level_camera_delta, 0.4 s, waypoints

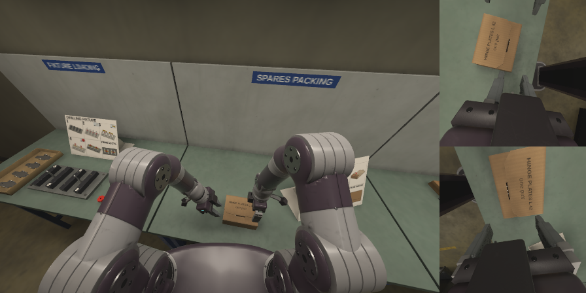R 164 677 288, 0 100 0, 15 0 99, 94. L -10 676 282, 50 86 -6, -12 0 -99, 36. Base. Camera 1706, 0 70 72, 100 0 0

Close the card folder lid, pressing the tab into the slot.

R501490498499500500500 L494489498499500501514 B500500500
